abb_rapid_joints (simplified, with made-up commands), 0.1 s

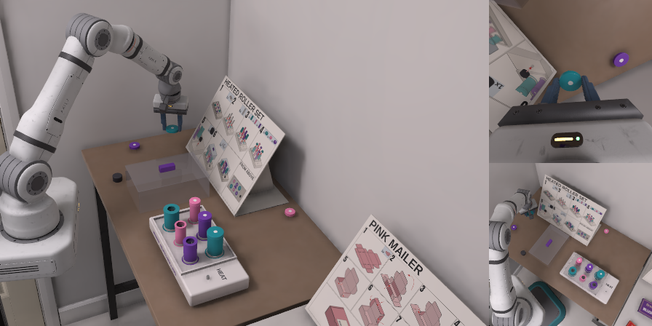R joints -44 36 94 6 42 -36, 479 432 101, 4 14 -99, -97 25 0, 42. Torso joints 524. Base. Camera 349 -1252 1085, 19 81 -56, 98 -19 5
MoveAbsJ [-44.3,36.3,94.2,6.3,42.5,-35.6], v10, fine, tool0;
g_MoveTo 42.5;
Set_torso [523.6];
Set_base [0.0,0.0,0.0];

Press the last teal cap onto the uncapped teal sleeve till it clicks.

MoveAbsJ [-41.1,30.2,102.0,5.6,41.0,-31.6], v400, fine, tool0;
g_MoveTo 32.8;
Set_base [0.1,0.0,0.0];
